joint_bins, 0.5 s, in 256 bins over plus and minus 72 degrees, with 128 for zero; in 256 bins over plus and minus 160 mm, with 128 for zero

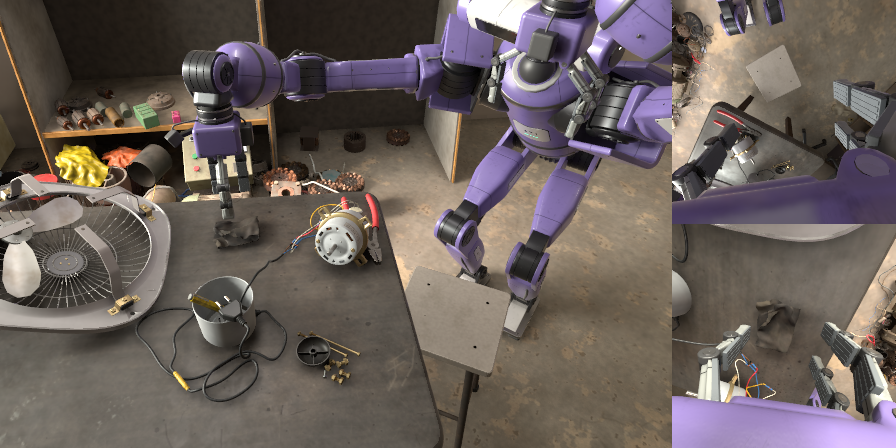R joints 116 74 -36 66 82 -108 -118, 778 -349 795, 12 14 -98, -69 -70 -18, 95. L joints 168 71 -69 106 -48 115 -97, 480 93 1006, 0 0 -100, 0 100 0, 128. Torso joints 106. Camera 1259 302 1433, -58 -46 -67, -62 78 0

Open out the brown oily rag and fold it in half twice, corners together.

145 114 107 106 120 123 122 188 128 128 128 128 128 128 128 255 128
